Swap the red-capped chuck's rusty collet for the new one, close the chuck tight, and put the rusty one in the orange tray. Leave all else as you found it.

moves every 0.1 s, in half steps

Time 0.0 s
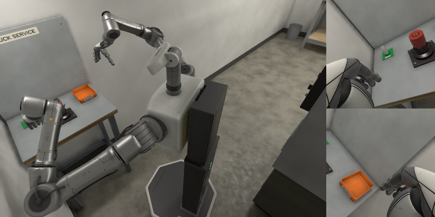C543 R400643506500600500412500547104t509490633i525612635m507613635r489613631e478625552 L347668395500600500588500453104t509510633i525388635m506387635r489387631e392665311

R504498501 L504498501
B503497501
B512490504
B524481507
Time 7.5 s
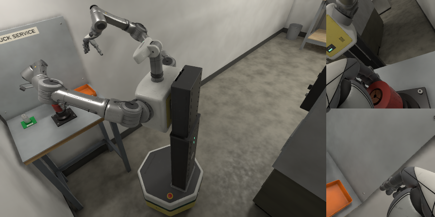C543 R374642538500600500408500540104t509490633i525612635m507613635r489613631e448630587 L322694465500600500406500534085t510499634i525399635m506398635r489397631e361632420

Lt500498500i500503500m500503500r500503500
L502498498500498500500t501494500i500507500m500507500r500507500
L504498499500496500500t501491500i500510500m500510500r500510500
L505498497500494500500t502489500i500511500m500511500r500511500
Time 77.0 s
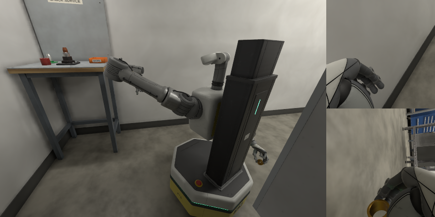C525 R714725454476571433594500467033t515527634i525575635m506577635r489547560e697608526 L448591531501600499473499404067t512491634i525408635m507407636r489408632e439525422

R500466500t503536486e500468500 L499466498e501468502
R500458500t503536486e500460500 L499460498e501462502
R500454500t503536486e501456502 L499454498e500460500
R500450500t502536486e502452504 L499448498e500458500
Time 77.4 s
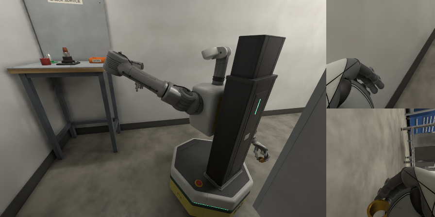C525 R714717455476571433594500467033t515527634i525575635m506577635r489547560e697600526 L448582531501600499473499404067t512491634i525408635m507407636r489408632e439517422

R500448500t502536486e502452504 L499448498e500458500
R500454500t502536486e501456502 L499456498e501460502
R500460500t502536486e500460500 L501462497e499462503
R499460498t502536486e499462498 L501460497e499460503
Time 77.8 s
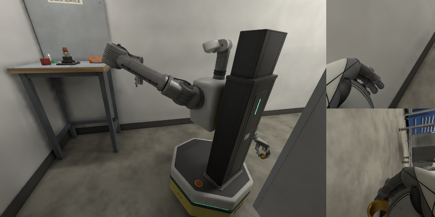C525 R714707455476571434594500467033t515527634i525575635m506577635r489547560e698591526 L448573531501600499473499404067t512491634i525408635m507407636r489408632e439509422

R499454498t502536486e500456500 L499454498e499456503
R500454500t502536486e500456500 L499454498e501456502
R500454500t502536486e501456502 L499456498e501458502
R500458500t502536486e500458500 L499458498e500462500
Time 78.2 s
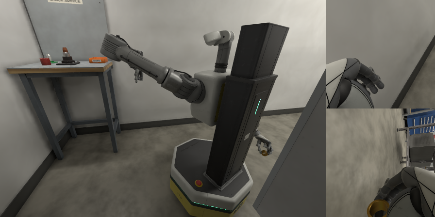C525 R714698455476571433594500467033t515527634i525575635m506577635r489547560e698582526 L448564531501600499473499404067t512491634i525408635m507407636r489408632e439499422

R500460500t502536486e500460500 L499460498e498462501
R500460500t502536486e500462500 L500462496e499460503
R499460498t502536486e498460501 L500460496e501460502
R499458498t502536486e500460500 L499458498e499460503
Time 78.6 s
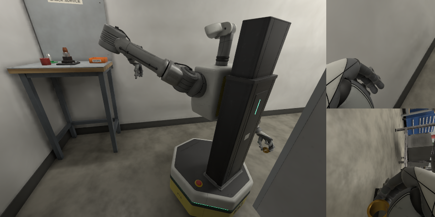C525 R714689455476571433594500467033t515527634i525575635m506577635r489547560e698573526 L448555531501600499473499404067t512491634i525408635m507407636r489408632e439491421

R500454500t502536486e500456500 L499454498e499458503
R500452500t502536486e501452502 L499452498e501456502
R500458500t502536486e500458500 L499458498e501458502
R500456500t502536486e500458500 L499458498e499460503
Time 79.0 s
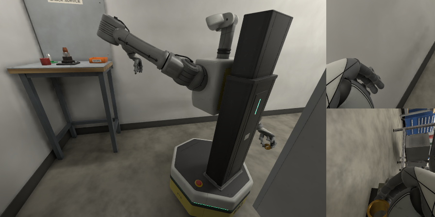C525 R714681455476571434594500467033t515527634i525575635m506577635r489547560e698564526 L448547531501600499473500404067t512491634i525408635m507407636r489408632e439482421

R500456500t502536486e500456500 L501458497e499458503
R499452498t502536486e501454502 L500454496e501456502
R499458498t502536486e498460501 L499458498e501460502
R500460500t502536486e498462501 L499460498e499462503
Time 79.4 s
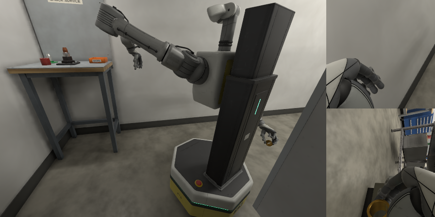C525 R714672455476571433594500467033t515527634i525575635m506577635r489547560e698555526 L448538531501600499473499404067t512491634i525408635m507407636r489408632e439473421

R500458500t501536486e500458500 L499456498e499460503
R499456498t501536486e500456500 L498456496e501458502
R499456498t501536486e500458500 L498458496e501458502
R500456500t501536486e500458500 L501458497e499460503
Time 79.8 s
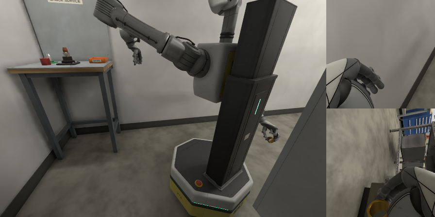C525 R714662455476571433594500467033t515527634i525575635m506577635r489547560e698546526 L448528531501600499473499404067t512491634i525408635m507407636r489408632e439464421

R500454500t501536486e500456500 L501454497e499458503
R500454500t501536486e500456500 L499454498e501456502
R499458498t501536486e500458500 L499458498e501458502
R499458498t501536486e500460500 L499460498e499460503
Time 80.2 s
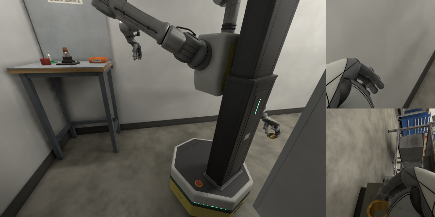C525 R714653455476571433594500467033t515527634i525575635m506577635r489547560e698537526 L448519531501600499473500404067t512491634i525408635m507407636r489408632e439455421

R499456498t501536486e498456501 L499456498e499458503
R500452500t501536486e498454501 L498452496e501456502
R500454500t501536486e500456500 L500454496e501456502
R502456499t501536486e500456500 L500456496e501458502
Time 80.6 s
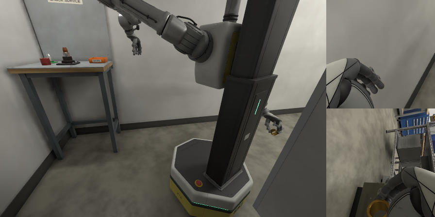C525 R714644455476571433594500467033t515527634i525575635m506577635r489547560e697528526 L448510531501600499473499404067t512491634i525408635m507407636r489408632e439446421

R501456497t501536486e500458500 L499456498e499460503
R499456498t501536486e500458500 L499458498e499460503
R499456498t501536486e500458500 L499458498e499458503
R500458500t501536486e498458501 L500458496e501456502
